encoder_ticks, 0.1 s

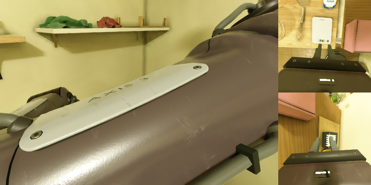R joints 85 46 -123 94 -3 -13 18, 621 -132 1059, 64 43 -64, 65 14 74, 32. L joints 56 73 -74 105 -56 -22 113, 491 343 1045, 34 -2 -94, -1 -100 2, 20. Torso joints 941. Base. Camera 72 444 1472, 64 -65 -41, -71 -70 0
3018,2576,643,3115,2017,1898,2254,32,2680,2879,1201,3248,1412,1800,3335,20,941,0,0,2048

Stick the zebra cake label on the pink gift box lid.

2964,2589,634,3069,2162,1912,2149,32,2681,2879,1201,3248,1411,1800,3335,20,941,0,0,2048
